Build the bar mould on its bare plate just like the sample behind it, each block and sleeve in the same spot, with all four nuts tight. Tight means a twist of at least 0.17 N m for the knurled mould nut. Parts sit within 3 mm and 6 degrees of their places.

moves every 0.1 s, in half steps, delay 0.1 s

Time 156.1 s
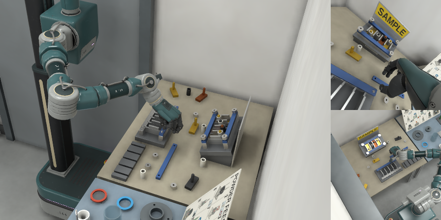C539 R517769544501600500594499466028t515525624i523568625m507568625r490541566l478539560e423708515

R495554408
R496574446500500500500
R496576478
R499556496
R499528503
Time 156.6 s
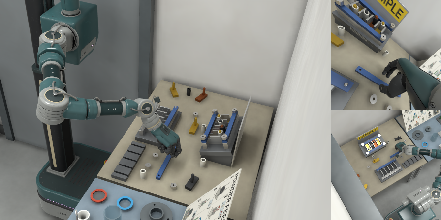C539 R517784534500600500594500466028t515525624i523568625m507568625r490541566l478539560e418714514

hold
hold
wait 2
R499506503
R499516504
R499524504
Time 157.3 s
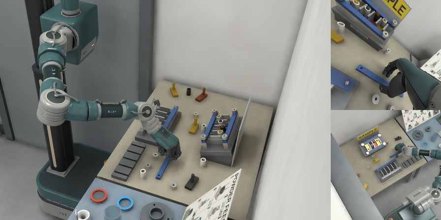C539 R517786534501600500594499465028t515525624i523568625m507568625r490541566l479539560e419715514

R499522504
R497514503502502499500
hold
R498500501500500500500
hold
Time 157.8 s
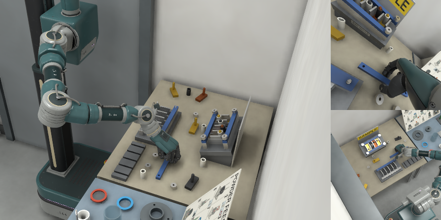C539 R517789534501600501594500465028t515525624i523568625m507568625r490541566l478539560e419716514

hold
hold
Rt500505500i500496500m500496500
hold
Rt500505500i500496500m500496500
Rt500504500i500496500m500496500
